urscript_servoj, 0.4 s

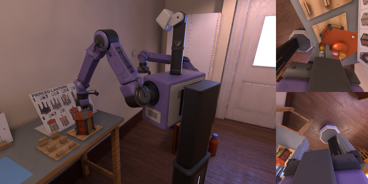R joints 108 44 88 101 64 121 -135, 488 -160 267, 0 0 -100, -48 -88 0, 94. L joints 157 13 -16 116 3 -44 78, 431 375 144, 0 1 -100, 98 -18 0, 20. Torso joints 786. Base. Camera -436 672 607, 72 -61 -33, -64 -77 1
servoj([1.8909, 0.7620, 1.5330, 1.7615, 1.1114, 2.1093, -2.3493]) # right
rq_move(0) # right
servoj([2.7320, 0.2200, -0.2733, 2.0262, 0.0499, -0.7683, 1.3696]) # left
rq_move(200) # left
set_torso([0.786])
set_base([0.000, 0.000, 0.0000])

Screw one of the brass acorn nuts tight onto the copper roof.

servoj([2.7873, 0.4713, -0.1693, 2.0189, -0.3279, -0.8710, 0.6785]) # left
rq_move(255) # left
set_base([0.000, 0.000, 0.0005])
